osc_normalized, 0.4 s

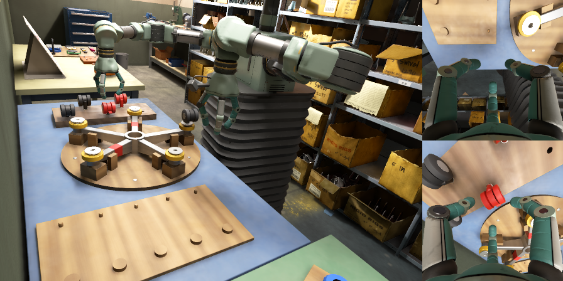R 604 -221 133, 0 0 -100, -60 80 1, 71, tips 0 -44 147, 38 22 146, -38 22 147. L 365 357 220, 0 0 -100, 61 -79 0, 52, tips 0 34 147, 29 -17 147, -30 -17 147. Base. Camera 710 1035 523, -40 -81 -42, -91 39 12

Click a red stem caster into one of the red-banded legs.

[0.007, -0.007, -0.029, 0.000, 0.000, 0.000, 0.00, 0.000, 0.000, 0.000, 0.000, 0.000, 0.000, 0.000, 0.000, 0.000, 0.000, 0.000, 0.000, 0.000, 0.000, 0.000, 0.27, 0.000, 0.000, 0.000, 0.000, 0.000, 0.000, 0.000, 0.000, 0.000, 0.000, 0.000, 0.000]
